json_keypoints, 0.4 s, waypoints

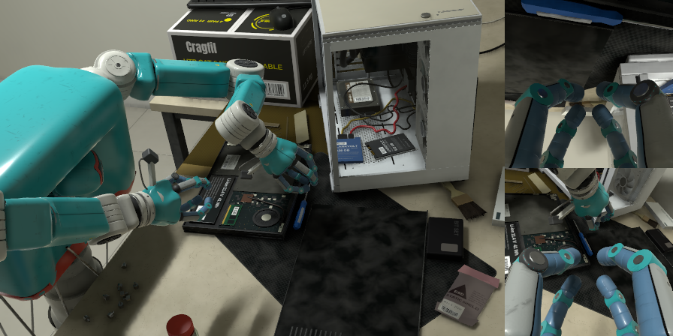R 388 28 216, 37 85 -37, 73 -51 -45, 26, tips 0 -19 123, 20 0 123, 0 20 123, -20 0 123. L 519 252 91, 58 22 -79, -76 49 -42, 19, tips 0 18 122, 15 0 122, 0 -14 122, -14 0 122. Camera 906 -751 936, -37 72 -59, 92 36 -14
{"right": {"points": [344.0, -74.4, 260.0, 371.3, 39.8, 226.4, 404.8, 16.6, 205.7], "thumb": [0.0, -19.4, 123.3], "index": [19.6, 0.0, 123.4], "middle": [0.0, 19.8, 123.4], "ring": [-19.6, 0.0, 123.4]}, "left": {"points": [449.8, 225.8, 185.9, 504.2, 261.2, 83.2, 533.6, 242.1, 99.4], "thumb": [0.0, 18.3, 122.1], "index": [14.9, 0.0, 121.8], "middle": [0.0, -13.7, 121.6], "ring": [-13.6, 0.0, 122.0]}}

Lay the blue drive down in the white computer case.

{"right": {"points": [344.0, -74.3, 260.0, 371.3, 40.0, 226.4, 404.9, 16.6, 205.7], "index": [19.4, 0.0, 123.4], "middle": [0.0, 19.7, 123.5], "ring": [-19.5, 0.0, 123.5]}, "left": {"points": [501.6, 222.7, 177.6, 565.9, 260.8, 81.7, 593.8, 241.1, 100.5], "thumb": [0.0, 17.6, 121.8], "index": [13.1, 0.0, 121.0], "middle": [0.0, -12.9, 121.2], "ring": [-11.8, 0.0, 120.6]}}
